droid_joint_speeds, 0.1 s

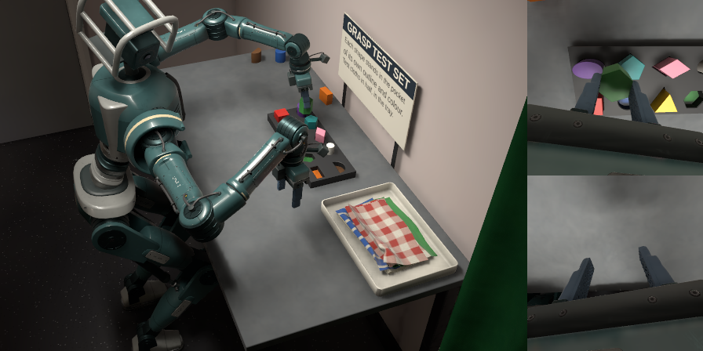R joints 97 88 -72 110 101 -113 15, 336 -438 164, -1 2 -100, 17 -99 -2, 65. L joints 103 10 -98 64 98 -83 41, 579 25 109, 16 -4 -99, -22 -98 0, 39. Torso joints 265. Base. Camera -117 -1516 1247, 25 71 -66, 94 -33 0

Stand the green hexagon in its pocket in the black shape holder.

[-0.02, 0.01, -0.02, 0.03, -0.01, 0.04, 0.01, 0.41, -0.02, -0.42, 0.01, -0.12, 0.04, 0.08, -0.04, 0.74, 0.016, 0.000, 0.000, 0.00]
